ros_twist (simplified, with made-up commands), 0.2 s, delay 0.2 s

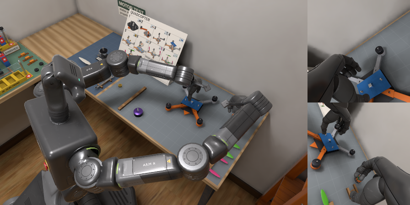R 677 -286 141, 0 0 -100, 61 79 0, 32, tips 15 23 124, 24 70 125, 7 70 125, -10 40 66, -21 39 60. L 649 -67 92, 0 0 -100, -94 -34 0, 56, tips 15 -11 124, 21 -82 125, 4 -82 125, -12 -83 121, -28 -85 109. Base. Camera 44 -594 935, 37 54 -76, 82 -57 0

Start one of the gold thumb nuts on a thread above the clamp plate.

right_twist: {linear: {x: -0.145, y: 0.043, z: 0.002}, angular: {x: 0.00, y: 0.01, z: -0.30}}
right_gripper: {position: 0.032}
right_thumb: {thumb_x: 0.000, thumb_y: 0.000, thumb_z: 0.000}
right_index: {index_x: 0.000, index_y: 0.000, index_z: 0.000}
right_middle: {middle_x: 0.000, middle_y: 0.000, middle_z: 0.000}
right_ring: {ring_x: 0.000, ring_y: 0.000, ring_z: 0.000}
right_little: {little_x: 0.000, little_y: 0.000, little_z: 0.000}
left_twist: {linear: {x: -0.129, y: 0.138, z: 0.104}, angular: {x: 0.01, y: 0.01, z: -0.32}}
left_gripper: {position: 0.057}
left_thumb: {thumb_x: 0.000, thumb_y: 0.000, thumb_z: 0.000}
left_index: {index_x: 0.000, index_y: 0.000, index_z: 0.000}
left_middle: {middle_x: 0.000, middle_y: 0.000, middle_z: 0.000}
left_ring: {ring_x: 0.000, ring_y: 0.000, ring_z: 0.000}
left_little: {little_x: 0.000, little_y: 0.000, little_z: 0.000}
cmd_vel: {linear: {x: 0.000, y: 0.000}, angular: {z: 0.00}}
